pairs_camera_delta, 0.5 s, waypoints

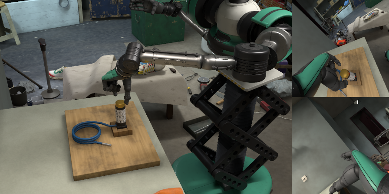R -16 -426 1654, -45 46 -76, -84 -52 17, 96, tips 15 -12 123, 21 106 124, 4 106 125, -13 107 122, -28 104 102. L -86 -1 1192, 1 85 53, 61 41 -68, 33, tips 15 -14 124, 15 -80 126, 7 -43 74, -10 -40 64, -22 -39 59. Base. Camera 1583, 0 -86 -52

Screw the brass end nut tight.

R: position x=+0 y=+0 z=+0 | L: position x=+29 y=-26 z=-26 rotation rx=+5.5 ry=-13.6 rz=-14.1 grip=+1 thumb thumb_x=+0 thumb_y=+1 thumb_z=+0 index index_x=+0 index_y=+0 index_z=+0 middle middle_x=+0 middle_y=+0 middle_z=+0 ring ring_x=+0 ring_y=+0 ring_z=+1 little little_x=+1 little_y=+0 little_z=+0 | base forward=+0 left=+0 turn_left=+0.0
